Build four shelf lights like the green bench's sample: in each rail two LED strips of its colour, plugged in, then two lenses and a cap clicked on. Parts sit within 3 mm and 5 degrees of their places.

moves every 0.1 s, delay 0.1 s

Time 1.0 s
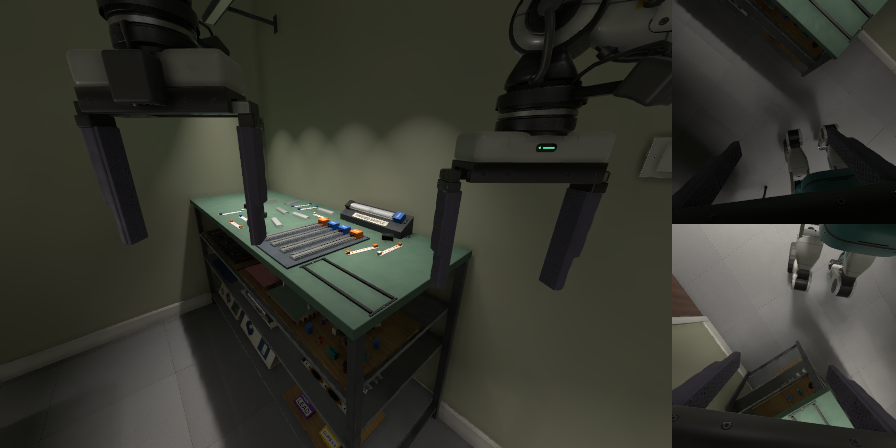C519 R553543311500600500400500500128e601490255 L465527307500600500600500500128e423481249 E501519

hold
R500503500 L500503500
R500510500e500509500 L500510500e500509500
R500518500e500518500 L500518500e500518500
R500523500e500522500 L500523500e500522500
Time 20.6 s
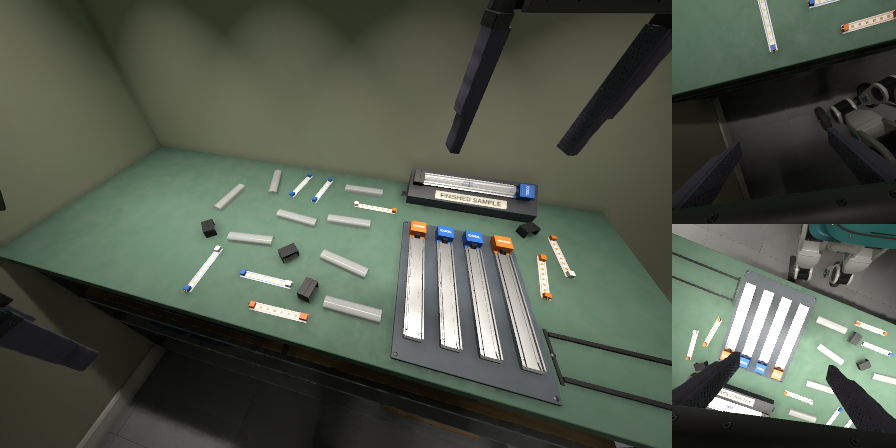C547 R559538314500600502400500504128e607481258 L405589273500600500594500466128e368530208 E500546

R532536499502506500460e532528493
R532536499502506500500
R532537499502506500460e528532491
R532536499502506499460e526533490
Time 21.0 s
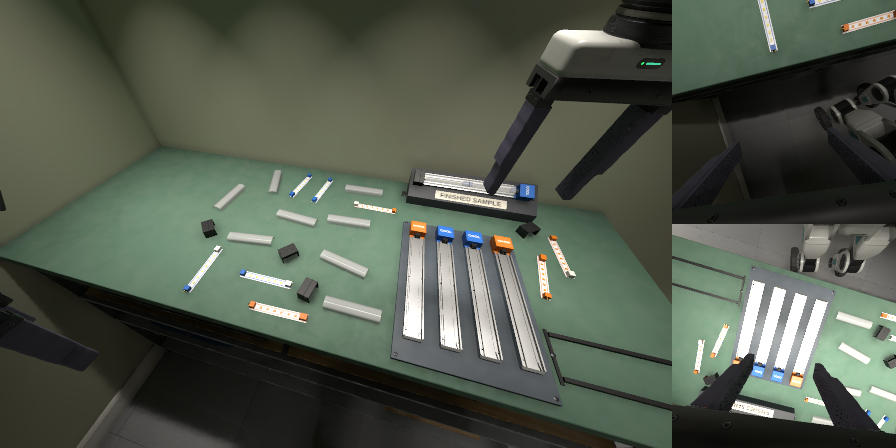C547 R573554314500600505401500513088e621493255 L404589273500600500594500467128e368530208 E500546

R533536499502506499460e524531487
R532536499502506499460e522531486
R532536498503506499460e520533485
R532536499503506499469e517532484
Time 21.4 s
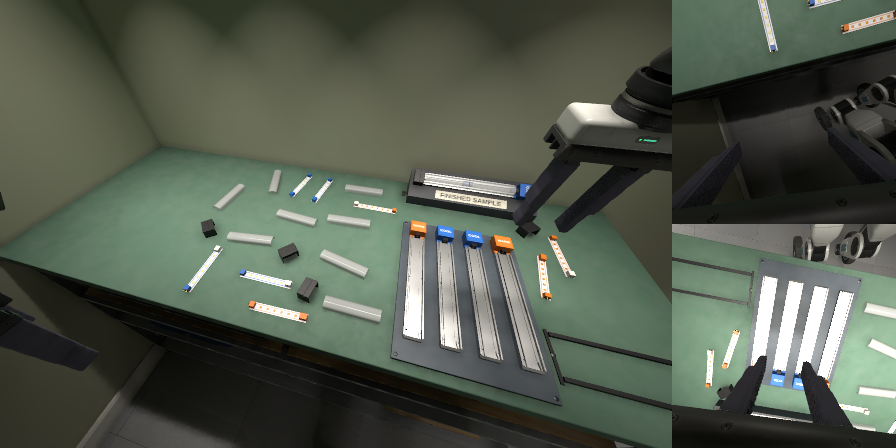C547 R588570313502600508402500522048e632507250 L404589273500600500594500467128e368530208 E500546

R532536499502506499500e514532485
R532537499502506499500
R532537499502506499500
R531537499502506499500
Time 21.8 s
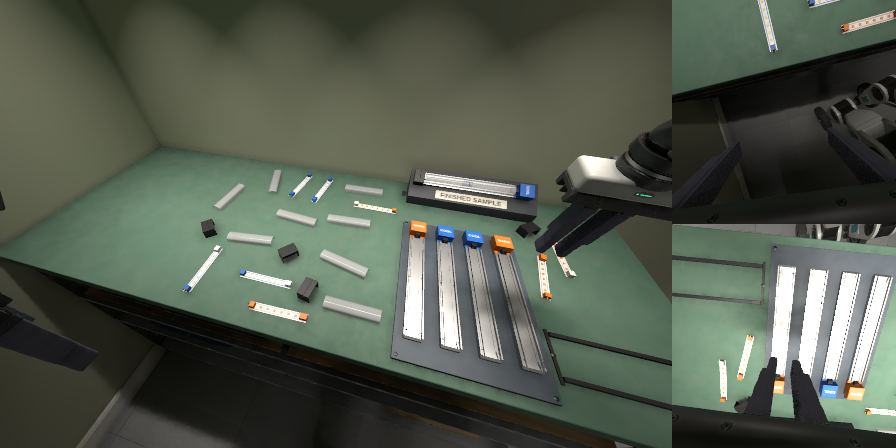C547 R602586313503599512405500531020e639521242 L404589273500600500594500467128e368530208 E500546

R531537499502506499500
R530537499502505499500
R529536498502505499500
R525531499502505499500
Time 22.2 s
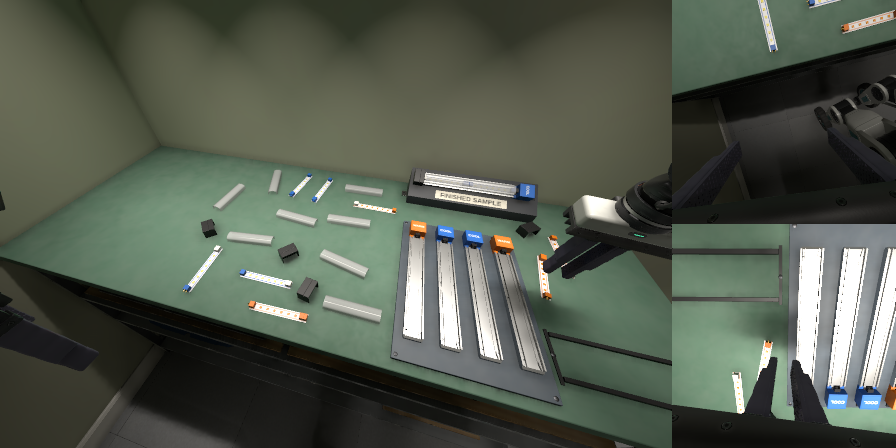C547 R615603312505599514408500539020e641530235 L404589273500600500594500467128e368530208 E500546

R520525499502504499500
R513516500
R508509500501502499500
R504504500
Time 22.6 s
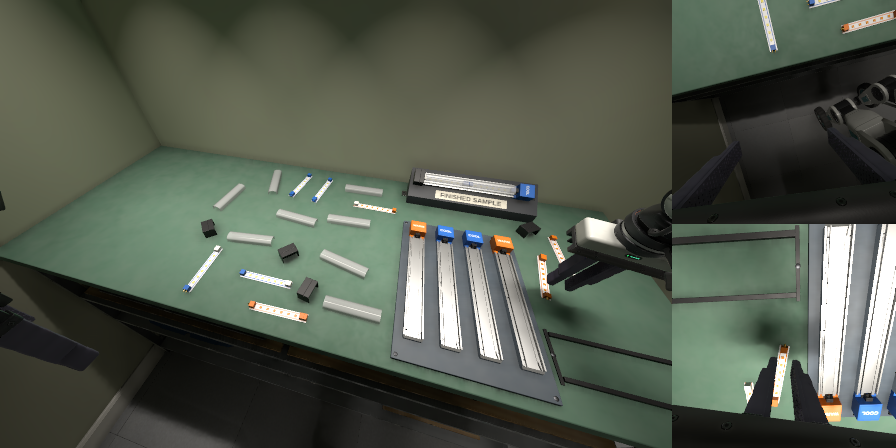C547 R623612312507599515410500543020e642533232 L404589273500600500594500467128e368530208 E500546

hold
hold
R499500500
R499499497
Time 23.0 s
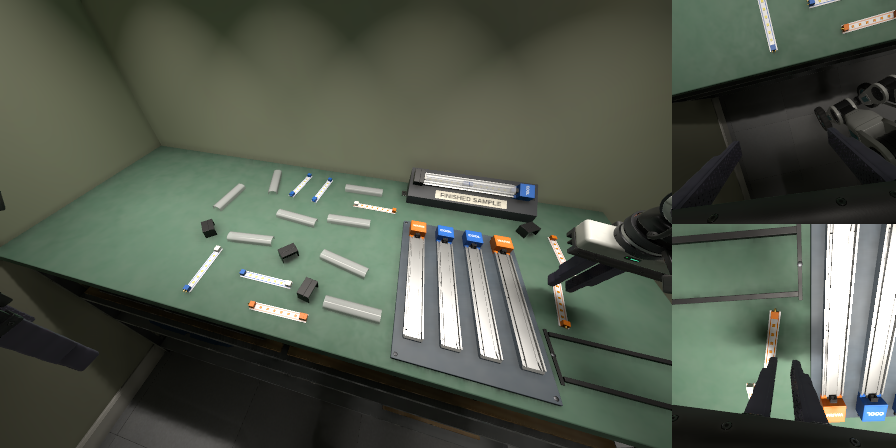C547 R624613312508598516410500544020e642533231 L404589273500600500594500467128e368530208 E500546

R499497488
R499496479500499500500
R499499471
R498503469
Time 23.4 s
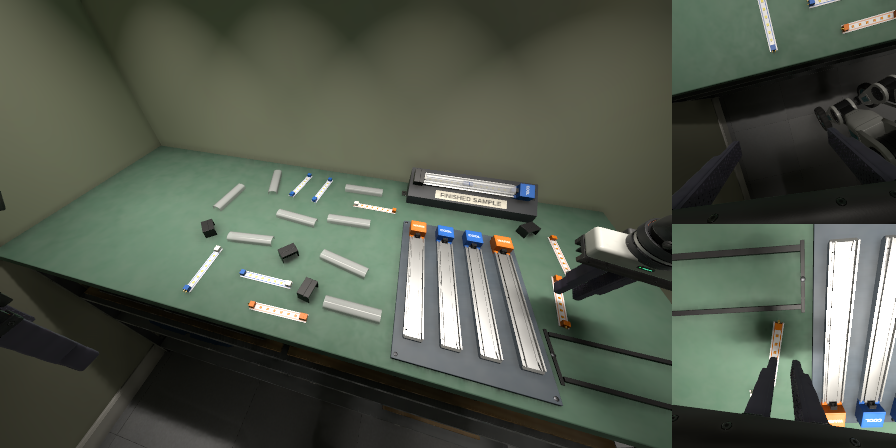C547 R623612306508598516410500543020e643536226 L404589273500600500594500467128e368530208 E500546

R499505477
R500504488
hold
R500500499
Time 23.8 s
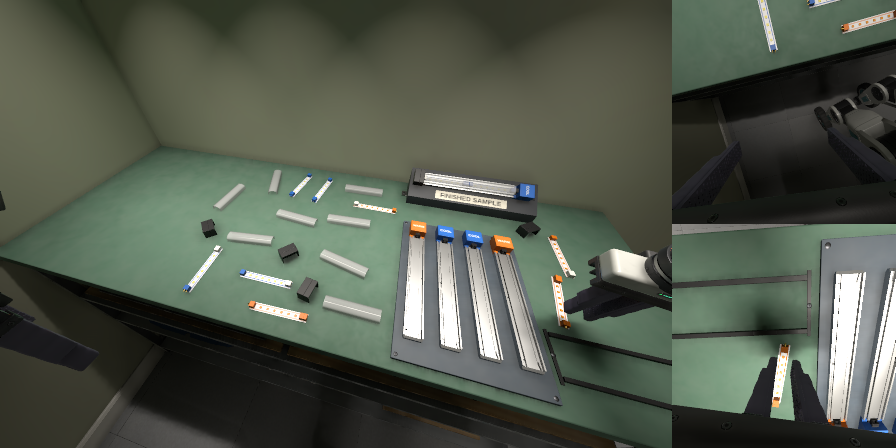C547 R623613297508598516410500543020e642542216 L404589273500600500594500467128e368530208 E500546

hold
hold
R500507499
R500514498
R500516498
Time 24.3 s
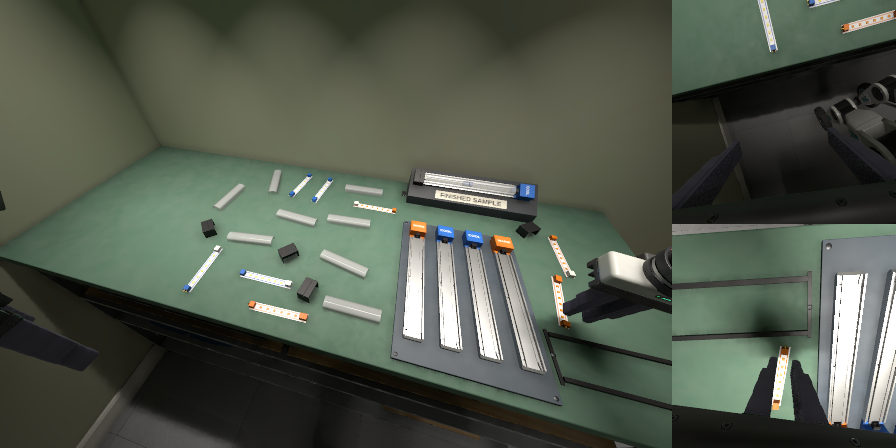C547 R623615297508598516410500543020e642542216 L405589273500600500594500467128e368530208 E500546

R500515500
R500511500e501495503
R500507500e501494502
hold
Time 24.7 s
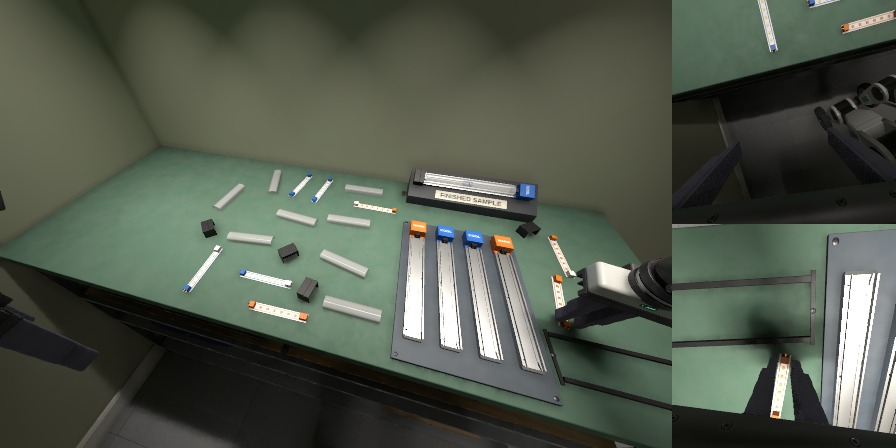C547 R623621296508598516410500543020e643540216 L404589273500600500594500467128e368530208 E500546

hold
R500500500
R500500500500499500479
hold
R500500500
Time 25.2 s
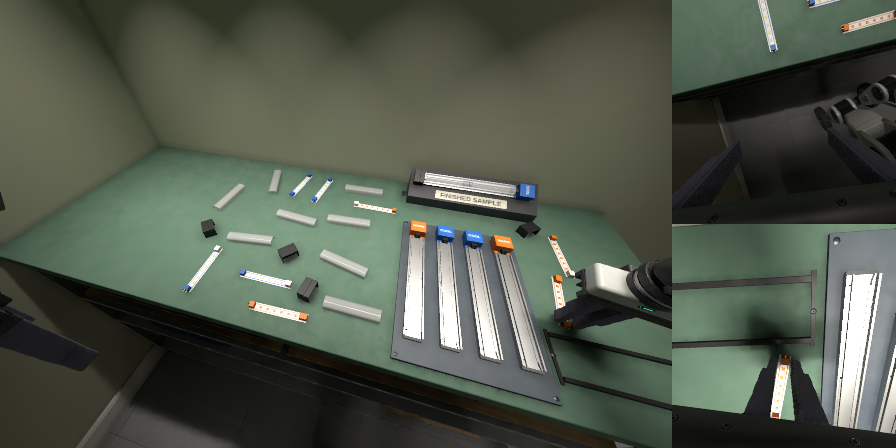C547 R623621297508598516410500543020e643540217 L404589273500600500594500467128e368530208 E500546

hold
hold
hold
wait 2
R500492500
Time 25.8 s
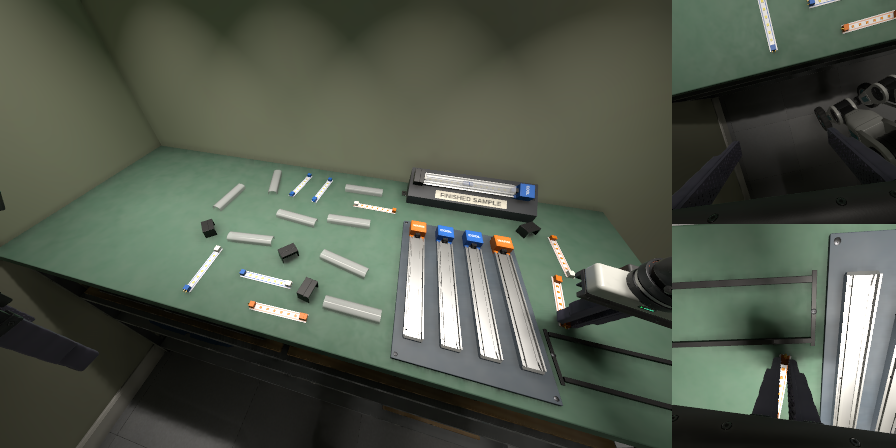C547 R623621297508598516410500543010e643540217 L404589273500600500594500467128e368530208 E500546

R499483499500503500500
R496474496500512500500
R493470493500522501500
R489475489500532501500
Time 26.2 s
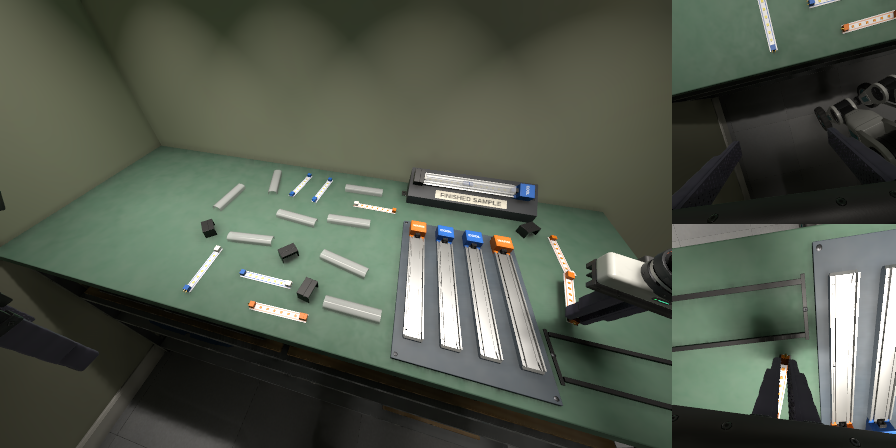C547 R622613295509598515416500554010e642540215 L404589273500600500594500467128e368530208 E500546

R487483487499539500500
R486489486499542500500
R485493485499542500500
R485495485500542500500
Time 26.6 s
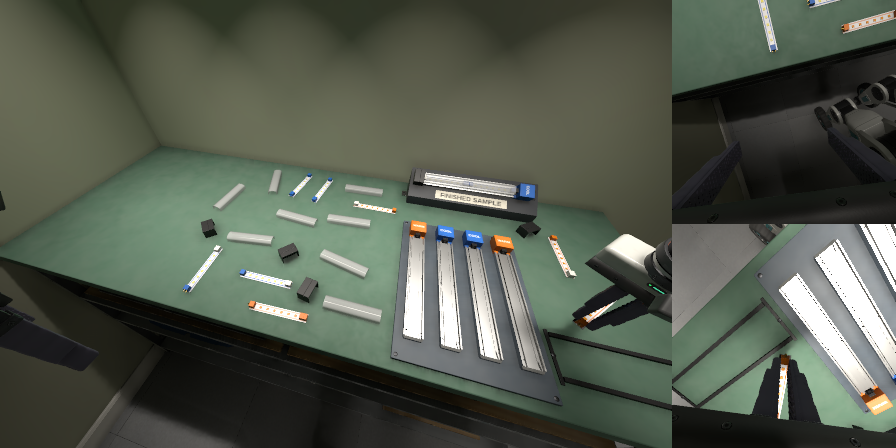C547 R616606289516598507459500591010e643538219 L404589273500600500594500467128e368530208 E500546

R485497485500543501500
R485499485500543501500
R484500485500543501500
R484500486500543500500
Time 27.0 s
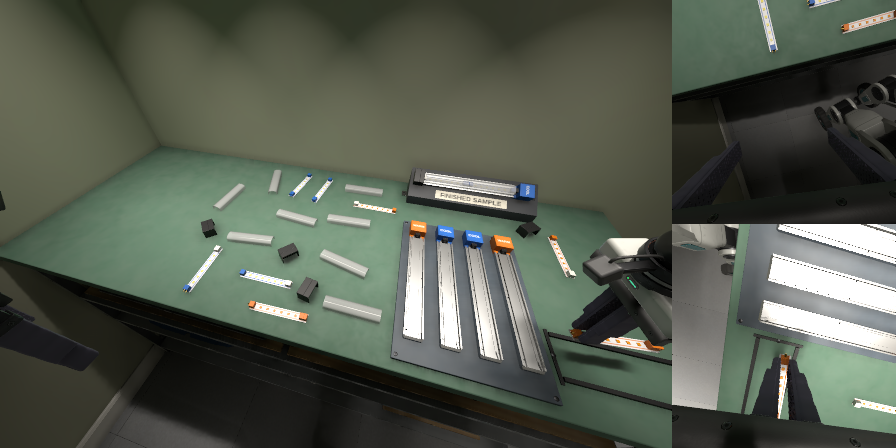C547 R609605283517599496522500597010e643536224 L404589273500600500594500467128e368530208 E500546

R484500486499543500500
R483501485499543501500
R482502486500543501500
R482503486500542500500
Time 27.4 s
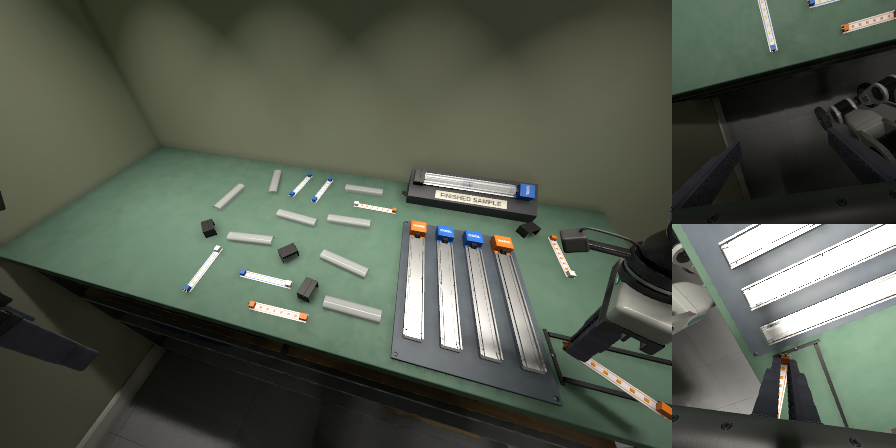C547 R602605276511599486577501564010e643535227 L404589273500600500594500467128e368530208 E500546

R483503486500542500500
R483506487500543500500
R483509488500541500500
R487513490500534500500
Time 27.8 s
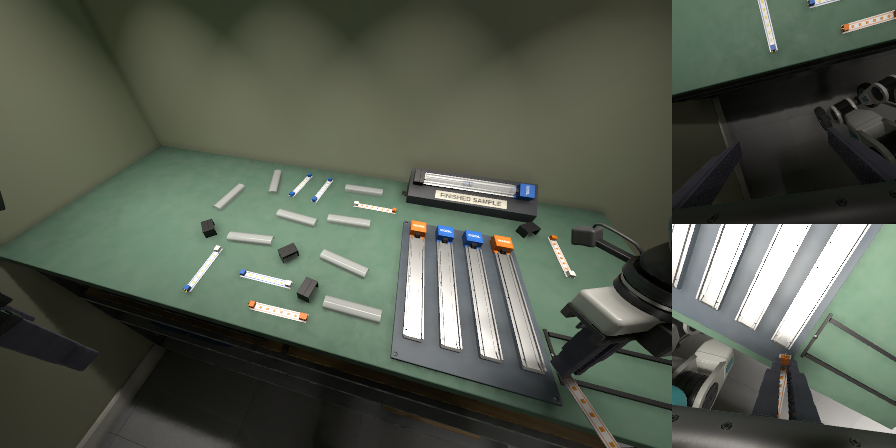C547 R595607270501599483600500505010e643536225 L404589273500600500594500467128e368530208 E500546

R490516493500524500500
R495514497500513500500
R499510499
R500505500
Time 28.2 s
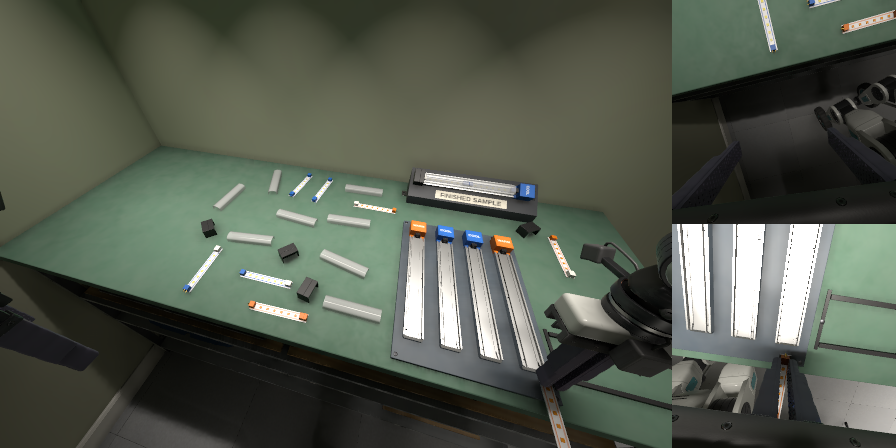C547 R591613268496599483597500475010e643537223 L404589273500600500594500467128e368530208 E500546

hold
hold
R500503501
R500507503
R501508503
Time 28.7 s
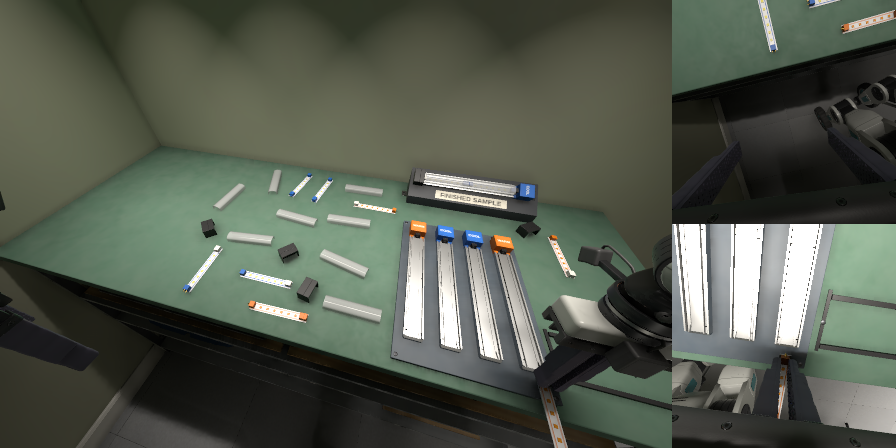C547 R591614268496599484597500475010e643537223 L404589273500600500594500467128e368530208 E500546

R501506503
R501503503
R501501504
R501502506
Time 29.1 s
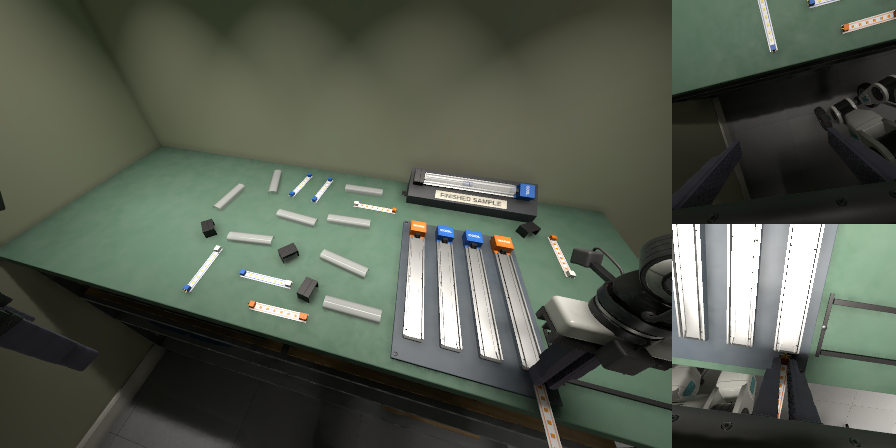C547 R591617269496599483597500475010e643537225 L404589273500600500594500467128e368530208 E500546

R502503508
R503502510
R504501513
R504501515
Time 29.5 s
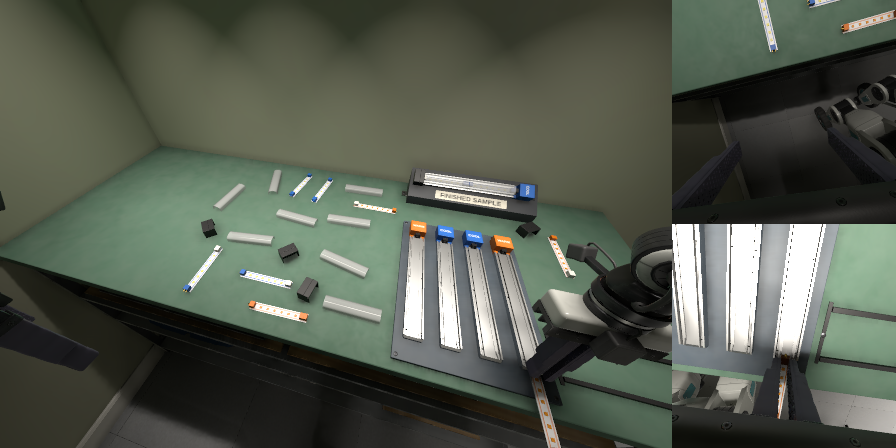C547 R592618273496598483597500475011e643536228 L405589273500600500594500467128e368530208 E500546

R503501514
R502500508
hold
hold
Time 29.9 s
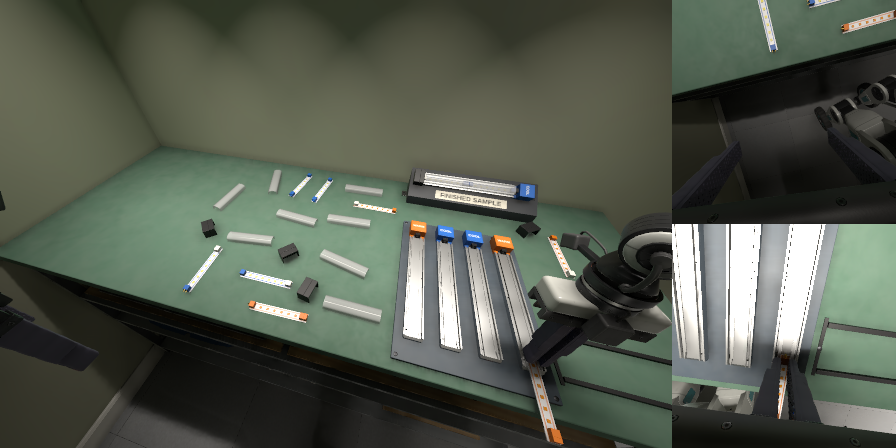C547 R593618277496598483597500475010e642536231 L404589273500600500594500467128e368530208 E500546

hold
R502500510
R505501521
R509501532
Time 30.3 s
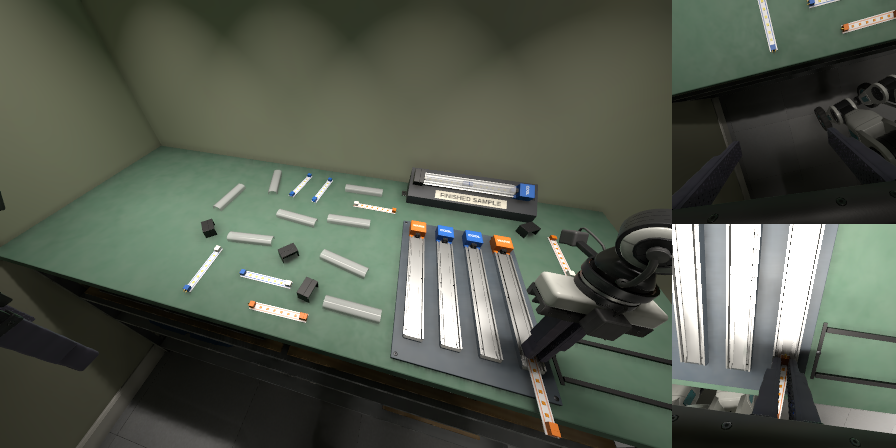C547 R594618281496599483597500475011e642536233 L404589273500600500594500467128e368530208 E500546

R511500541
R512500544
R512500545e491496533
R512500545e487496533
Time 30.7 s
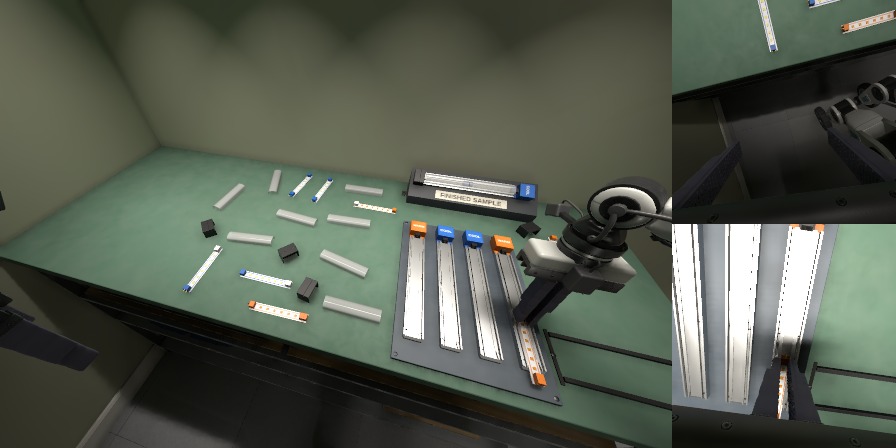C547 R599618298495598483597500475010e639536244 L404589273500600500594500467128e368531208 E500546

R512500545e486498532
R512500545e485500531
R512500544e482498532
R511500540e482500530
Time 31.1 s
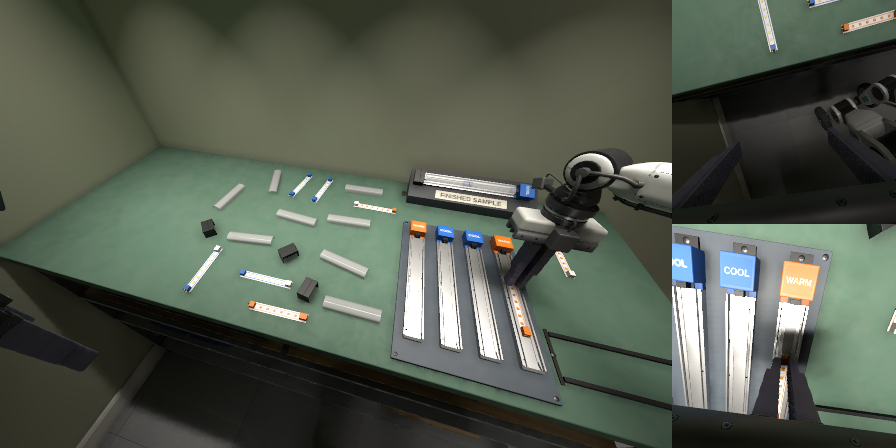C547 R604618318495598483597500475011e633535259 L404589273500600500594500467128e368530208 E500546

R510500536
R507500526
R504500517
R503500512
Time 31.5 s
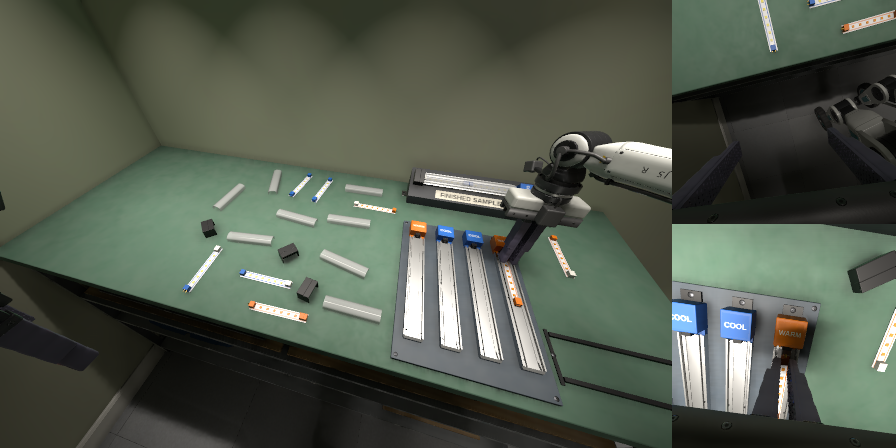C547 R607618331495598483597500475010e625535270 L404589273500600500594500467128e368530208 E500546

R503500511502500500500
R503500509
R503500511503500499500
R503500512
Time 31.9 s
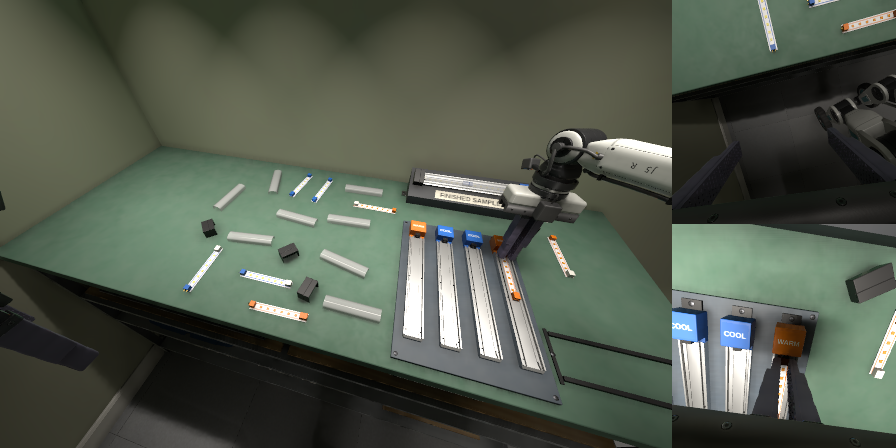C546 R608618334495598482597501476010e623536274 L405589274500600500594500467128e368531209 E500546

hold
R502500508
R501499504503500499510
R501499502502500500500
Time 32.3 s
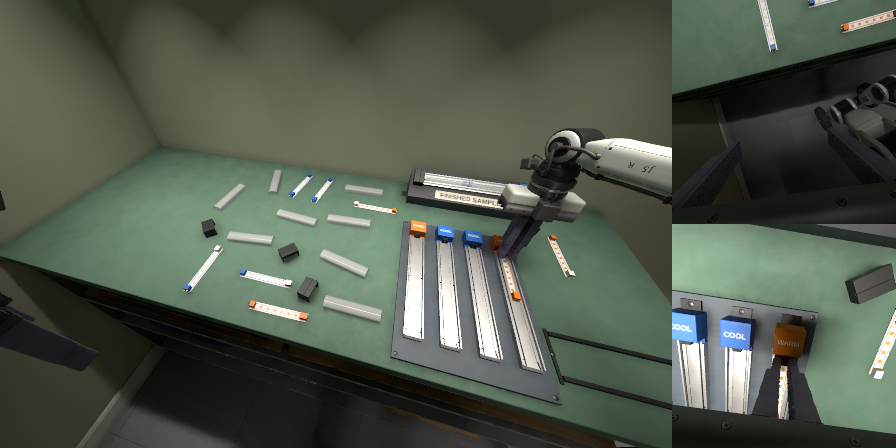C547 R608618334496598482597500476011e622536274 L405589273500600500594500467128e368530209 E500546

R500499501
hold
hold
hold
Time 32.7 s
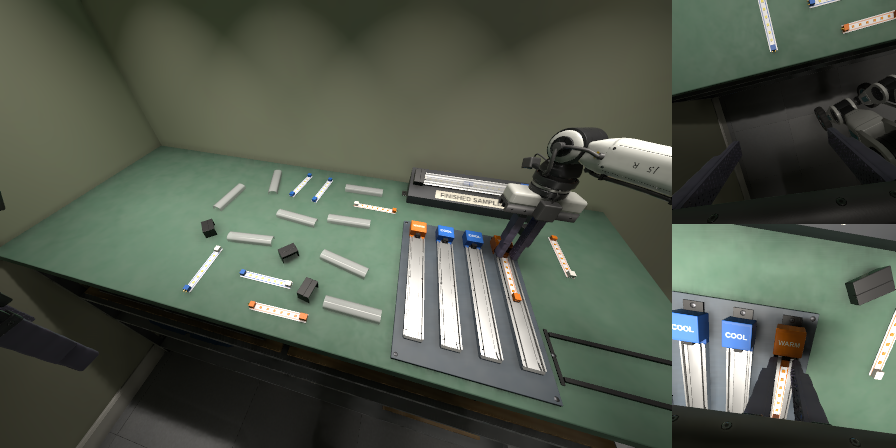C547 R608618334495598483597500476021e623536273 L404589273500600500594500467128e368530208 E500546

hold
hold
R502493501
R507485503501500500500
R523483510506500498500
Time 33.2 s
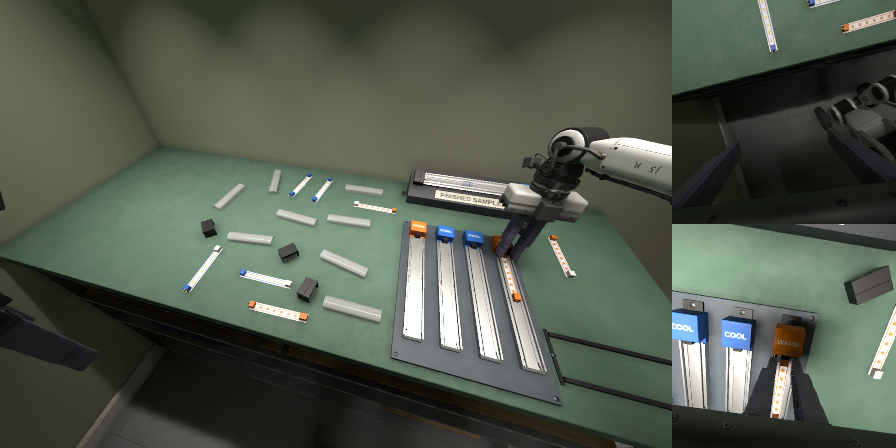C547 R608617334496599483597500476021e623535273 L404589273500600500594500467128e368530208 E500546

R540487517511500497500
R550493523514500497500
R553498525514500496500
R554502525514500496500
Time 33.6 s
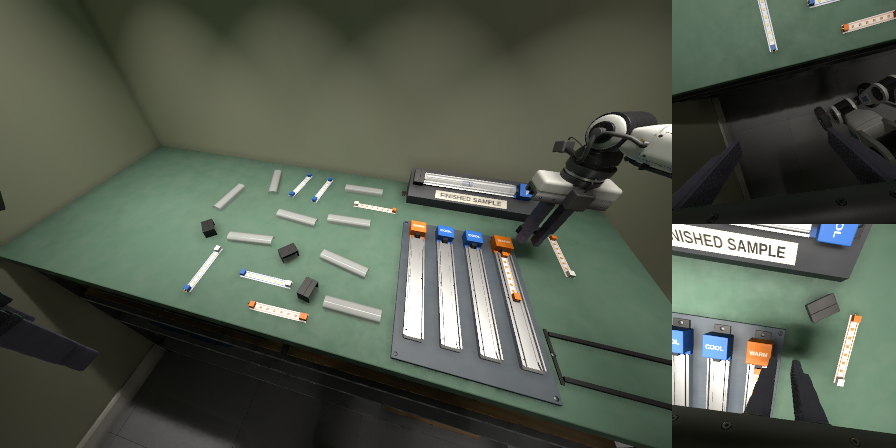C547 R623611341499600498597501476021e627533268 L404589273500600500594500467128e368530208 E500546

R554504524515500496500
R547505521513500496500
R537506516510500496500
R523505512507500497500
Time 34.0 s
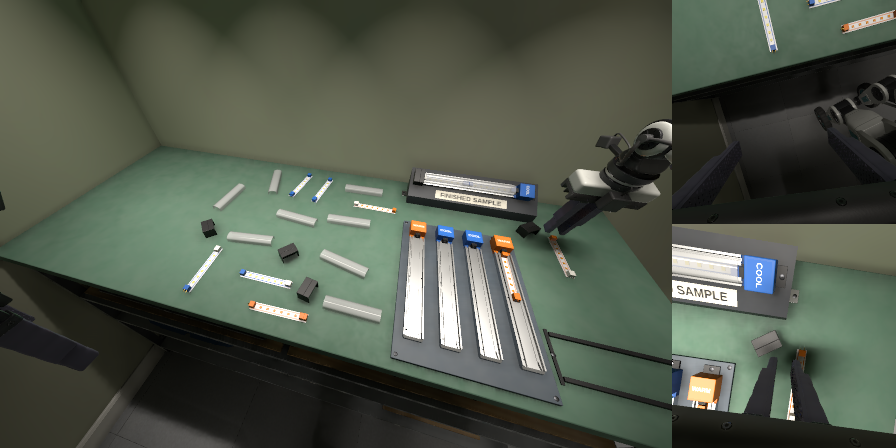C547 R645612351504598518597501476021e628536266 L404589273500600500594500467128e368530208 E500546

R513503507505501499500
R506501503
R503501501501500499500
hold
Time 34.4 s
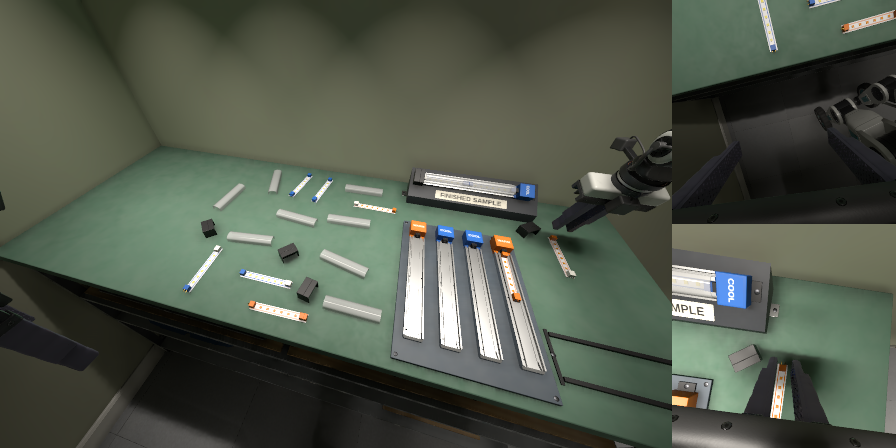C547 R653613355506597525597501475021e628538266 L404589273500600500594500467128e368530208 E500546

hold
R500503500497500501500
R499506500494500502500
R497512501494499501500
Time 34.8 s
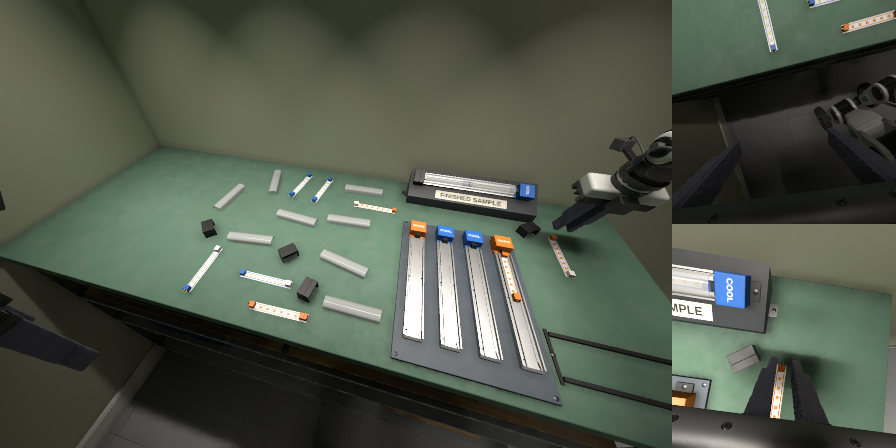C547 R653614355506597524597500475021e627538268 L404589273500600500594500467128e368530209 E500546

R498517500495499501500
R499515499
R500509500
R501505500
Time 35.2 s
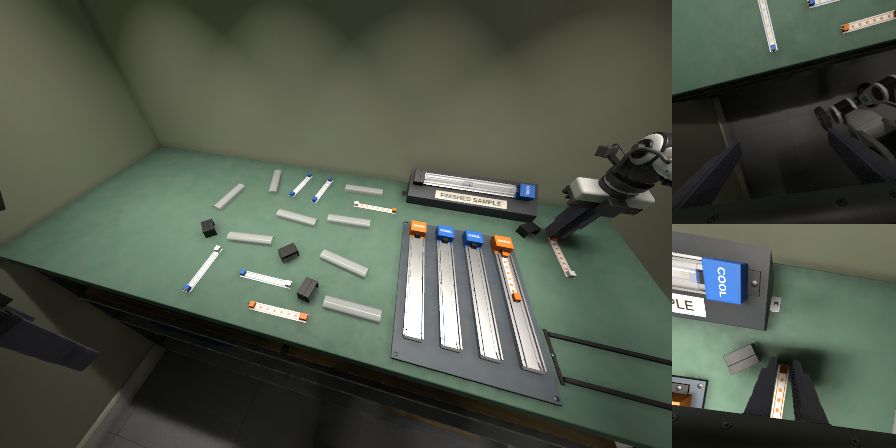C547 R652620355503599517597501476021e620542275 L404589273500600500594500467128e368530208 E500546

R500503500
hold
R500501500
hold
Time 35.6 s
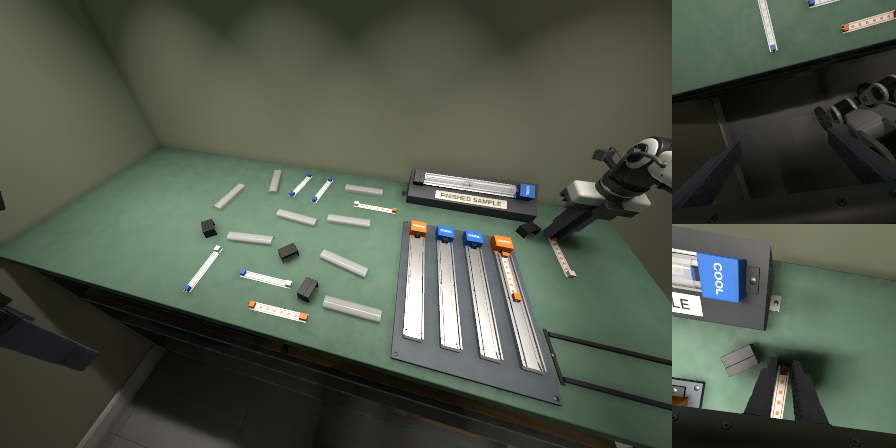C547 R652622355504599517597500476021e620542276 L404589273500600500594500467128e368530208 E500546

R500500500500500500479
hold
R500500500
hold
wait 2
